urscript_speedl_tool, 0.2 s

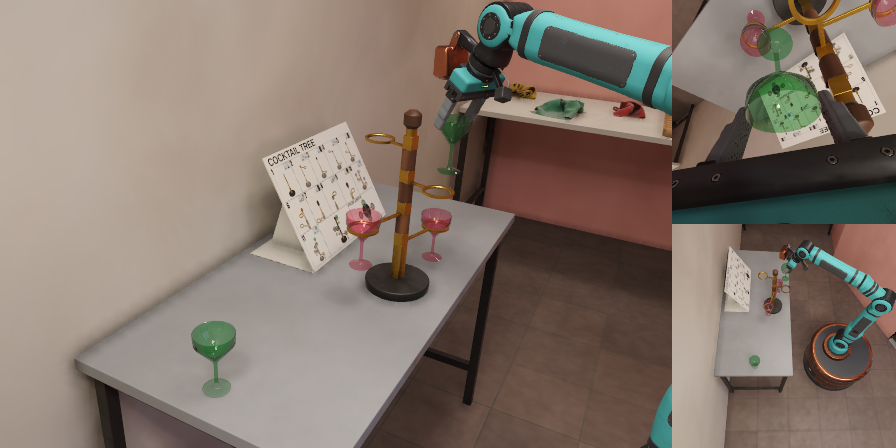R 261 307 1211, -26 90 36, -82 0 -58, 73. Camera 707, 2 42 91, 100 -4 0

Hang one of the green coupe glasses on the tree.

speedl(in_tool([0.067, 0.149, -0.050, -0.08, 0.00, -0.16]), a=5)
rq_move(93)
